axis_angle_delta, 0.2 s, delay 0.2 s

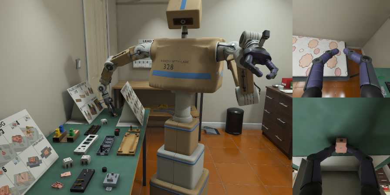R -89 -629 18, -14 34 -93, -93 -37 0, 26, tips 0 -22 146, 0 21 147. L 544 446 493, 86 27 -44, 40 -89 22, 11, tips 0 14 146, 0 -14 146. Base. Camera 1310 463 587, -85 -47 -24, -49 87 0

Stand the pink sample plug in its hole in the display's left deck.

right position: 1.6 0.0 3.2; rotation: -0.92 -0.40 0.05 8.7; gripper: 1.0; thumb: 0.0 2.1 -0.9; index: 0.0 -3.2 -1.5
left position: 0.0 0.0 0.0; rotation: -1.00 0.00 -0.04 0.1; gripper: 1.1; thumb: 0.0 0.0 0.0; index: 0.0 0.0 0.0
base: 0.0 0.0 0.0
